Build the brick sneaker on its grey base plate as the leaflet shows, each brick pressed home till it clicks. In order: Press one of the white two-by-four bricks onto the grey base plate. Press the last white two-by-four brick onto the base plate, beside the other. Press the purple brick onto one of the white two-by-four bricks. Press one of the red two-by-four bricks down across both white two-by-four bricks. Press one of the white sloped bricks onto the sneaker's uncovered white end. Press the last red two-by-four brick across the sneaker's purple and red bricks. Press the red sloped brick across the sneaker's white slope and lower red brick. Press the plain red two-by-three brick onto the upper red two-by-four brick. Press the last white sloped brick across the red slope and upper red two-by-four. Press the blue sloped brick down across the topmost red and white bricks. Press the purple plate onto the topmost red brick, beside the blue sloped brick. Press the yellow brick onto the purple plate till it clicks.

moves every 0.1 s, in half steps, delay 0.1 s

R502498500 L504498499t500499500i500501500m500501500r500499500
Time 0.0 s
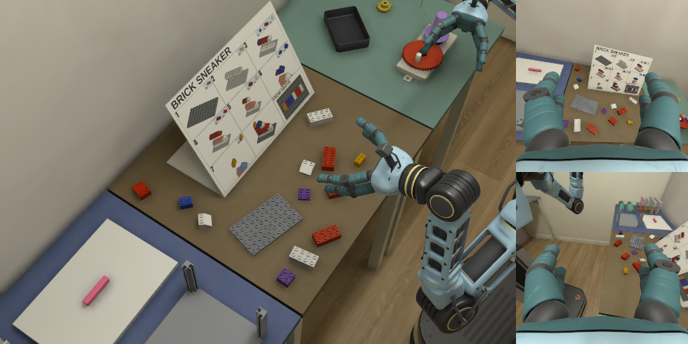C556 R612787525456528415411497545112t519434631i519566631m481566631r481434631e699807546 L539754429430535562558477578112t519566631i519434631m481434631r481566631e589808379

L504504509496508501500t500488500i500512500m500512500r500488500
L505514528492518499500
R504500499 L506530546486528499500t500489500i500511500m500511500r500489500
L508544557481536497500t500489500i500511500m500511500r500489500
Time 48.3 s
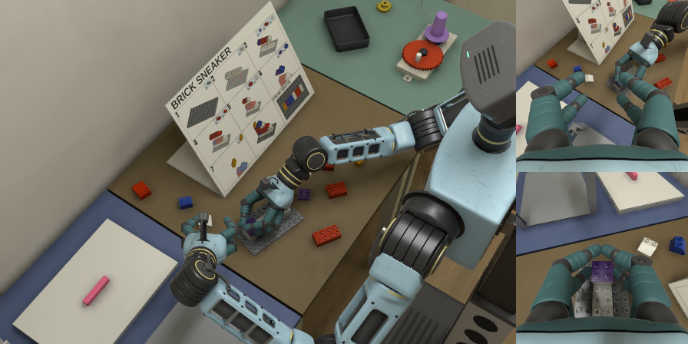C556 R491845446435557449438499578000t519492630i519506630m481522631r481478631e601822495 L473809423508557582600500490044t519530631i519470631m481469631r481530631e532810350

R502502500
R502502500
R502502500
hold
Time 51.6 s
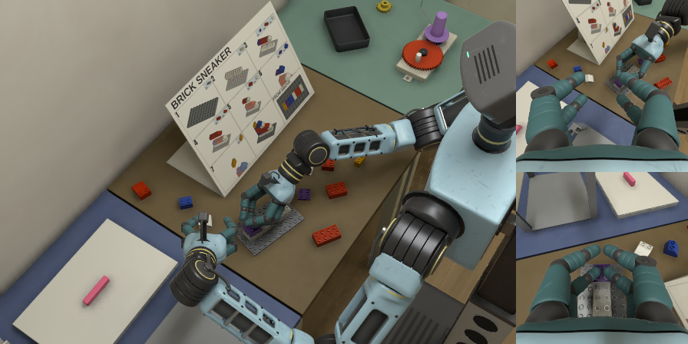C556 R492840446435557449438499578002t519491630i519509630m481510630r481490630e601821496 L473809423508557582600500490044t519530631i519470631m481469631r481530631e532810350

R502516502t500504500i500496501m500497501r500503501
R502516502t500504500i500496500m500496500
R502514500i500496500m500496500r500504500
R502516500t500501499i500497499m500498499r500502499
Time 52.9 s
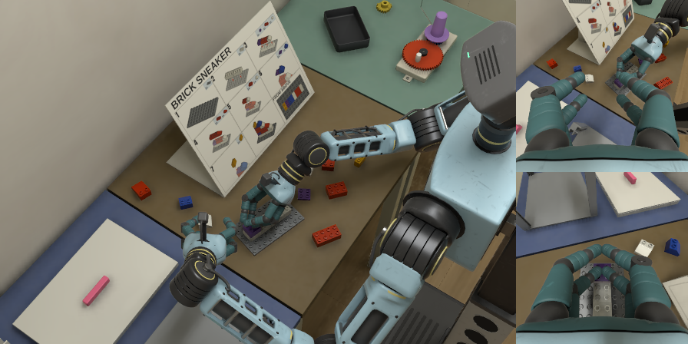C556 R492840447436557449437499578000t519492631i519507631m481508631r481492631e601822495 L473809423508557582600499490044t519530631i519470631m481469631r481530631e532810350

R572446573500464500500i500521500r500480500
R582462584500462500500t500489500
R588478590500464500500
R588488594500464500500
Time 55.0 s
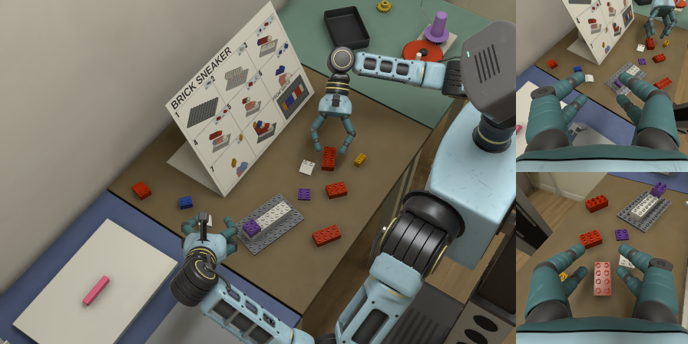C556 R543843499487558419401499516044t519470631i519530631m481530631r481470631e625815528 L473809423508557582600500490044t519530631i519470631m481469631r481530631e532810350

R502556504
R502552504t500505500i500495500
R502536502t500506500i500495500m500496500r500505500
Rt500506500i500495500m500495500r500505500
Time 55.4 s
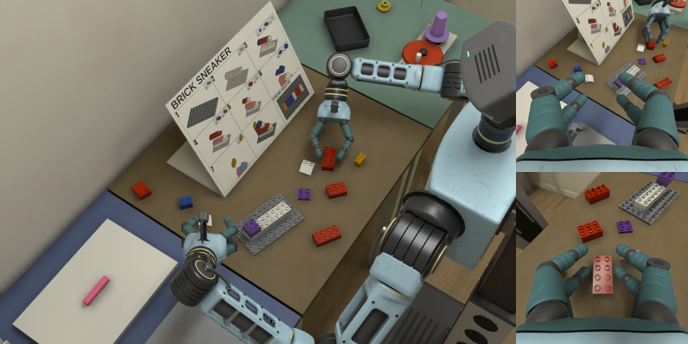C556 R543851500488557419401501515036t519474631i519526631m481526631r481474631e624815526 L473809423508557582600500490044t519530631i519470631m481469631r481530631e532810350

Rt500506500i500495500r500505500
Rt500506500i500495500m500496500r500505500
Rt500506500i500495500m500501500r500499500
Rt500506500i500495500r500499500
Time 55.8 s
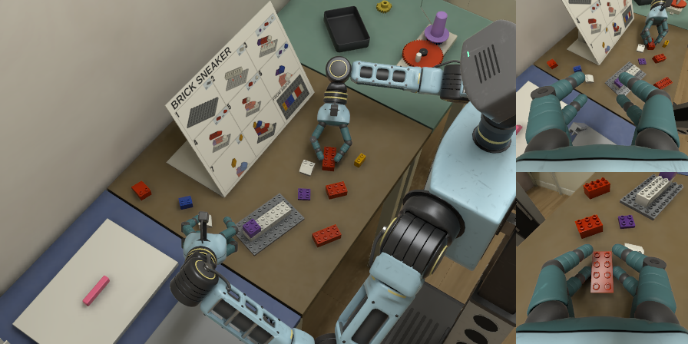C556 R543853500488558419401501515023t519481631i519521631m481523631r481477631e624816526 L473809423508557582600500490044t519530631i519470631m481469631r481530631e532810350

Rt500506500i500495500
Rt500506500i500495500
Rt500506500i500495500
Rt500506500i500495500
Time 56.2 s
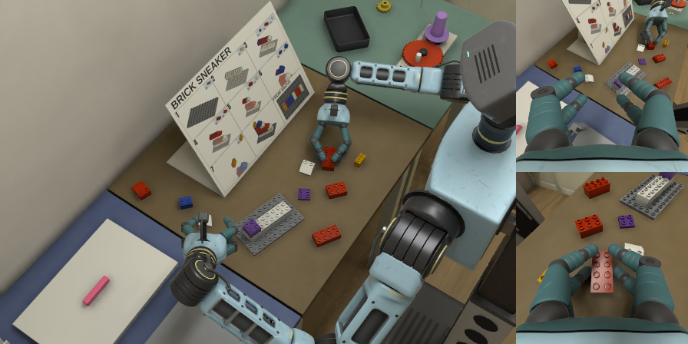C556 R543853500488558419401501515010t519489631i519515631m481524631r481476631e624816526 L473809423508557582600500490044t519530631i519470631m481469631r481530631e532810350

Rt500506500i500495500
Rt500504500i500495500
Ri500495500
Ri500495500
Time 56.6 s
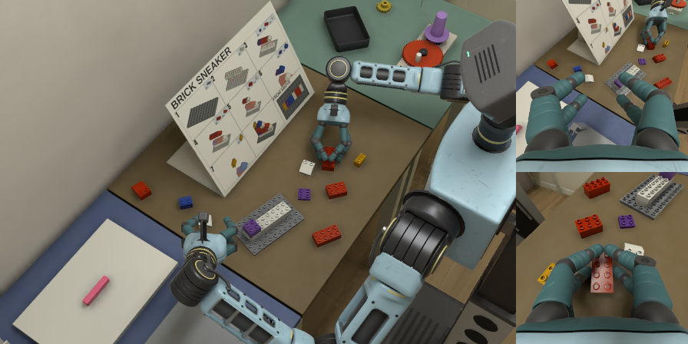C556 R543853500488558419401500515000t519495632i519510631m481524631r481476631e624816526 L473809423508557582600500490044t519530631i519470631m481469631r481530631e532810350

Rt500503498i500496498m500496499r500504499
R502496500t500505497i500494497m500493498r500508498
R502478500t500501499i500496499m500495500r500505500
R502458500t500503499i500495498m500497499r500504499
R502444500t500504499i500493498m500496499r500504499
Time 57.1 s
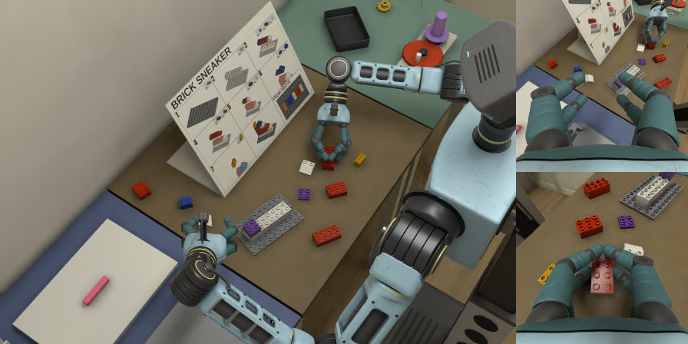C556 R543852500488558419401500515000t519496631i519508631m481523631r481478631e624816526 L473809423508557582600500490044t519530631i519470631m481469631r481530631e532810350

R504442500
R504458498
R502476498t500504498
R502490500
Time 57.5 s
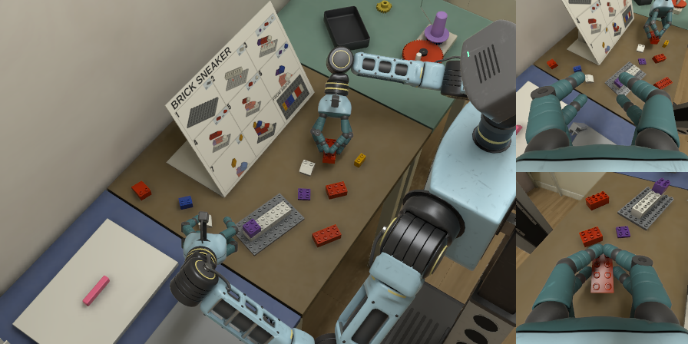C556 R543844500488558419401500515000t519496632i519508632m481523631r481478631e624814528 L473809423508557582600500490044t519530631i519470631m481469631r481530631e532810350

Rt500503498i500494497
Ri500495497
hold
R496488492500506500500
R484470476500518500500
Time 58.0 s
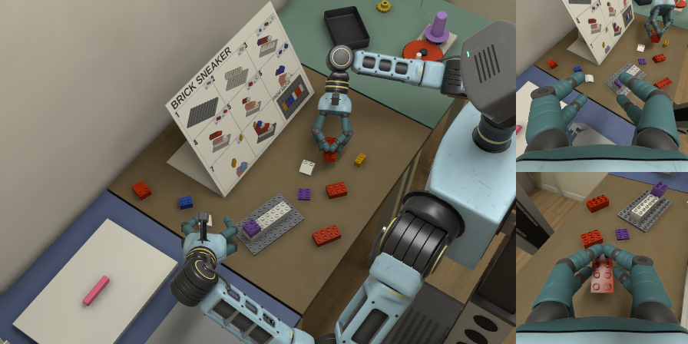C556 R543843500488558419401500515000t519495631i519508631m481523631r481478631e624814528 L473809423508557582600500490044t519530631i519470631m481469631r481530631e532810350

R463458455500528500500
R445456431500536500500
R430462415500540500500t500502499
R422472406500540500500
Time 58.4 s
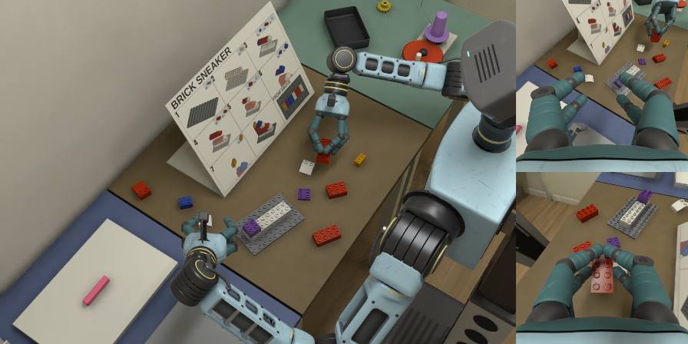C556 R537838494478558422404501527000t519496631i519508631m481523631r481478631e625815526 L473809423508557582600500490044t519530631i519470631m481469631r481530631e532810350

R418480402498540500500i500496498
R416486400498538500500
R416492400498538500500
R416498400500540500500
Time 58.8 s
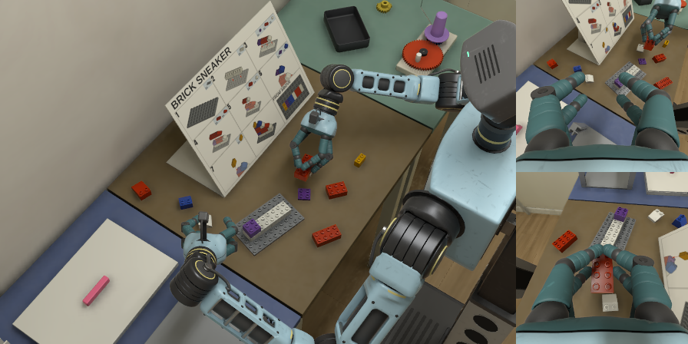C556 R523834479462559428412502548000t519495631i519508631m481523631r481478631e619819520 L473809423508557582600500490044t519530631i519470631m481469631r481530631e532810350

R418504400500540500500
R420512404500540500500
R432520415500538502500
R449530435500534502500
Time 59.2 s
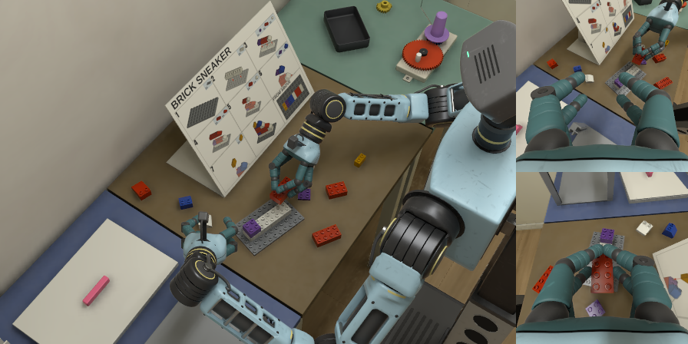C556 R509835463448559438425503566000t519495631i519508631m481523631r481478631e611821510 L473809423508557582600500490044t519530631i519470631m481469631r481530631e532810350

R467528457500526502500
hold
hold
hold
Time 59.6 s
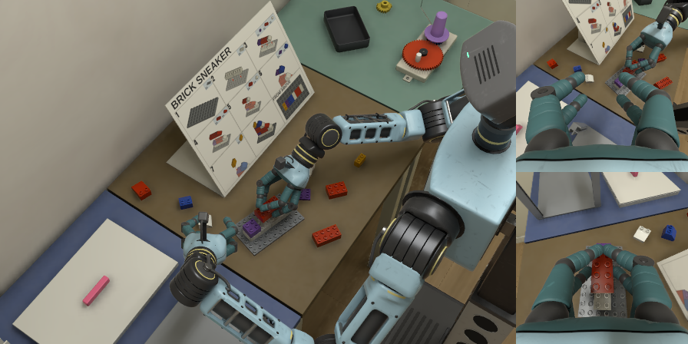C556 R501839454439559447436503576000t519495631i519508631m481523631r481478631e608823502 L473809423508557582600500490044t519530631i519470631m481469631r481530631e532810350

hold
hold
R502502500
R502510500502500502500
R504522500504502506500
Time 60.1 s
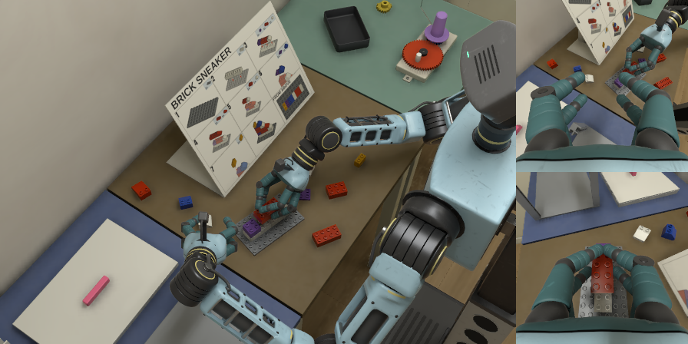C556 R501840454438559447436502577000t519495631i519508631m481523631r481478631e608823502 L473809423508557582600500490044t519530631i519470631m481469631r481530631e532810350

R504528500t500502498e510504502
R504530500i500497498
R504522502t500501499
hold
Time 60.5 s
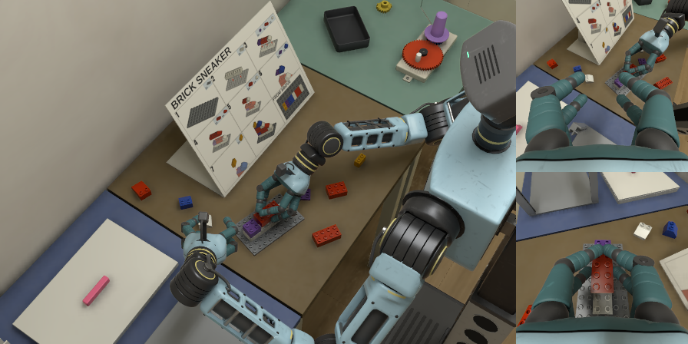C556 R501844454437558449437500578000t519495630i519508630m481523631r481478631e609824502 L473809423508557582600500490044t519530631i519470631m481469631r481530631e532810350

R502504500
hold
Rt500502499
hold
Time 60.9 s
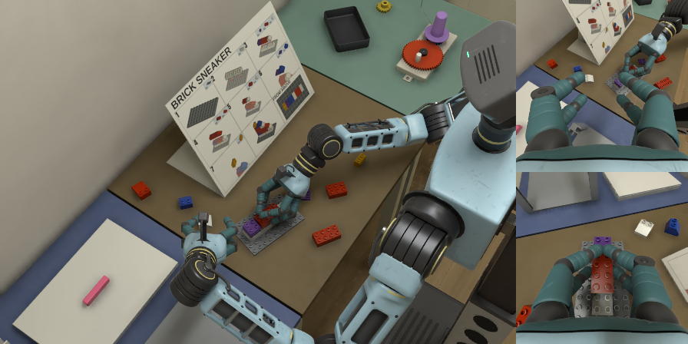C556 R501846454437558449437500578000t519495630i519508630m481523631r481478631e610824502 L473809423508557582600500490044t519530631i519470631m481469631r481530631e532810350

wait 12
Ri500496499
hold
hold
hold
R502498500
R500498498
R500498498498500500500
hold
R502500500
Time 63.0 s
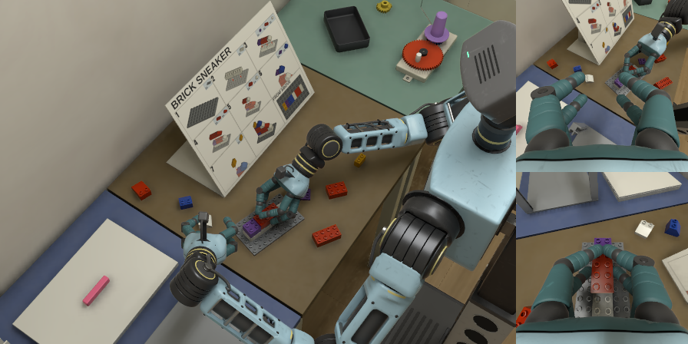C556 R501845454437558449437500578000t519495630i519508630m481523631r481478631e609824502 L473809423508557582600500490044t519530631i519470631m481469631r481530631e532810350

R502502502
hold
R502502500
R502502500
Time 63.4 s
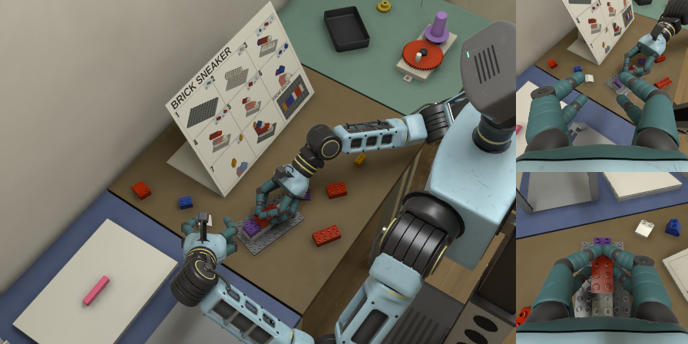C556 R501846454437558448437500578000t519495630i519508630m481523631r481478631e609824502 L473809423508557582600500490044t519530631i519470631m481469631r481530631e532810350

R502504500
hold
hold
hold
Rt500501500i500498499
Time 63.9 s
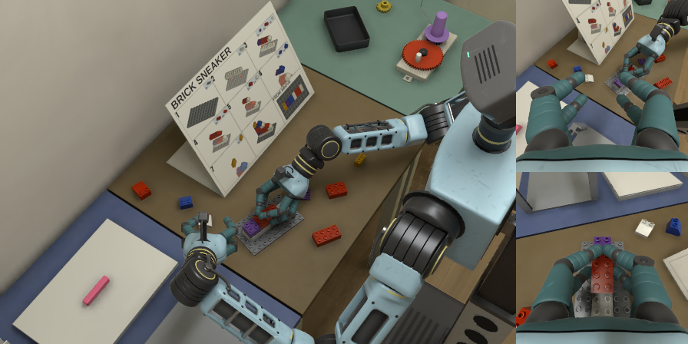C556 R501846454437558448437500578000t519495630i519508630m481523631r481478631e609824501 L473809423508557582600500490044t519530631i519470631m481469631r481530631e532810350

Rt500493501i500505500m500499500r500501499
Rt500482501i500516501m500502500r500497500
Rt500477500i500521501m500504500r500495500
Rt500482500m500504500r500495500
Rt500491500i500510500
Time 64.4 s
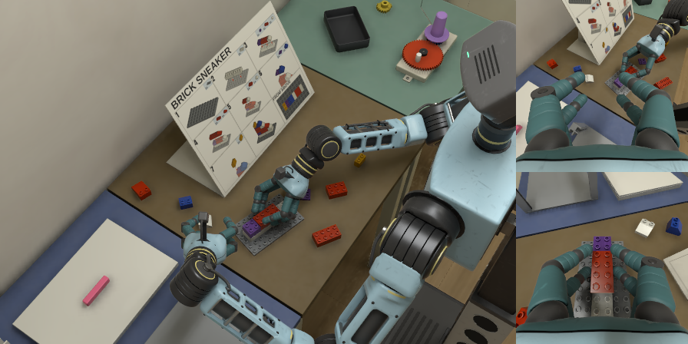C556 R501847454437558448437500578030t519476631i519522631m481525631r481475631e609824501 L473809423508557582600500490044t519530631i519470631m481469631r481530631e532810350

Rr500498500
Ri500501500
R504494500t500501500i500499500
R504482500
R504472500t500508500i500492500m500492500r500508500
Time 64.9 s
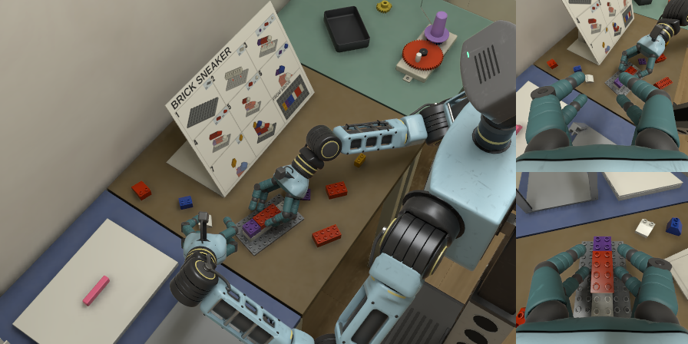C556 R501846454437558448437500578041t519471631i519529631m481527631r481473631e609824501 L473809423508557582600500490044t519530631i519470631m481469631r481530631e532810350

R502466502t500512500i500487500m500489500r500512500
R504468502t500512500i500487500m500488500r500512500
R504478504t500505499i500493498m500494499r500506499
Rt500502500i500498500m500499500r500501500
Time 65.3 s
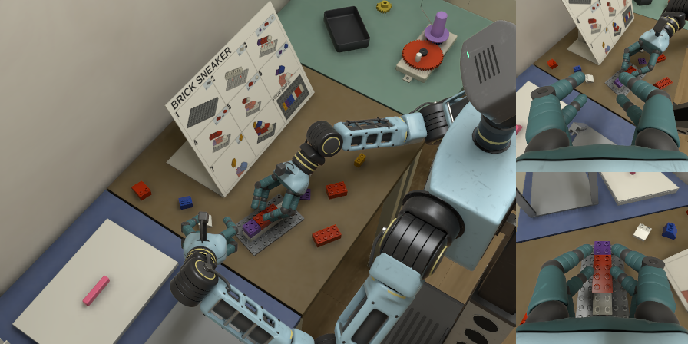C556 R501842454437558448437500578021t519482631i519519631m481518631r481482631e609824502 L473809423508557582600500490044t519530631i519470631m481469631r481530631e532810350

Rt500505498i500492497m500493498r500507498
Rt500501500i500500501m500500501r500500501
Rt500504499i500495499m500495499r500506499
Rt500499501i500502501m500501501r500499501
